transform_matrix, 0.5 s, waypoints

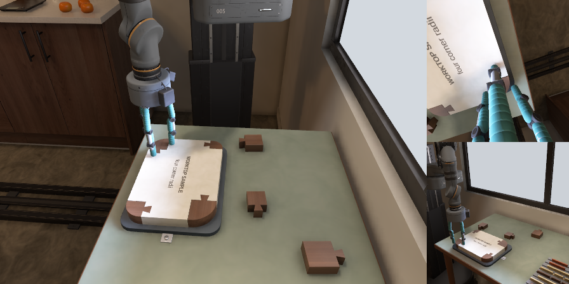R 421 -218 54, 0 0 -100, 24 -97 0, 58. Base. Camera 1110 -109 567, -80 5 -60, 7 100 -1
matrix: 0.971 0.239 0.000 0.421 0.239 -0.971 0.001 -0.218 0.000 -0.001 -1.000 0.054; gripper: 0.058
base: 0.000 0.000 0.000

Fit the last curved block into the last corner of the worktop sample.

matrix: 0.971 0.240 0.000 0.421 0.240 -0.971 0.002 -0.218 0.001 -0.002 -1.000 0.069; gripper: 0.100
